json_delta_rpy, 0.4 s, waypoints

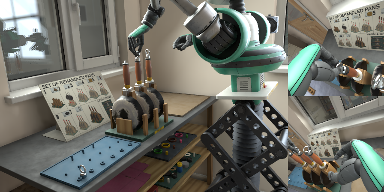R 389 -183 383, 1 88 -47, 100 -2 0, 21, tips 14 22 125, 15 72 126, 6 43 74, -10 40 66, -22 39 59. L 467 108 378, -1 -2 -100, -73 -69 2, 0, tips 21 -42 124, 22 -53 126, 5 -47 122, -10 -43 55, -22 -42 51. Base. Camera -275 1145 490, 55 -80 -25, -83 -56 -6

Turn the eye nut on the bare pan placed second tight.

{"right": {"position": {"x": 0.1, "y": 0.3, "z": 0.2}, "thumb": {"thumb_x": 0.2, "thumb_y": 0.2, "thumb_z": 0.0}, "index": {"index_x": -0.1, "index_y": -0.3, "index_z": 0.0}, "middle": {"middle_x": -0.1, "middle_y": 0.1, "middle_z": 0.2}, "ring": {"ring_x": -0.1, "ring_y": -0.3, "ring_z": -0.2}, "little": {"little_x": 0.1, "little_y": 0.8, "little_z": -0.2}}, "left": {"position": {"x": 0.0, "y": 0.6, "z": -0.5}, "rotation": {"roll": 0.1, "pitch": 0.0, "yaw": 7.1}, "thumb": {"thumb_x": -2.6, "thumb_y": -6.0, "thumb_z": -2.5}, "index": {"index_x": 0.5, "index_y": 4.8, "index_z": -1.5}, "middle": {"middle_x": 0.0, "middle_y": 0.6, "middle_z": -0.3}, "ring": {"ring_x": -0.2, "ring_y": 0.5, "ring_z": 0.5}, "little": {"little_x": 0.7, "little_y": 0.8, "little_z": 0.7}}, "base": {"forward": 0.0, "left": -0.1, "turn_left": 0.0}}
